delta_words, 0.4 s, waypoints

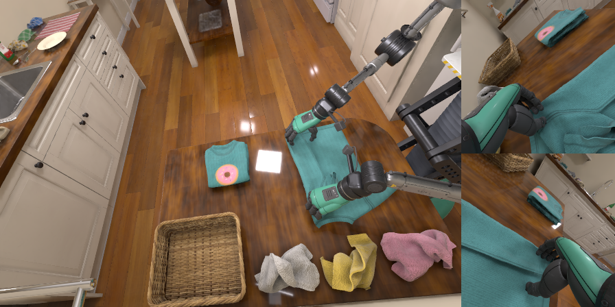R 129 758 532, -1 100 0, -100 0 -6, 61, tips 15 9 125, 21 85 125, 4 85 125, -13 86 122, -28 87 109. L 140 751 264, 2 100 0, 100 -2 7, 13, tips 15 -32 124, 21 -60 126, 4 -60 126, -13 -57 122, -28 -59 109. Base. Camera 1556, -17 82 55, 98 20 0

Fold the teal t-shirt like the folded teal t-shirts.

R down 1 ccw 1 open 1t500500500i500500500m500501501r500499500l500501500 L right 11 up 19 away 15 tipright 3 open 13t500508500i500491500m500491500r500488500l500487500
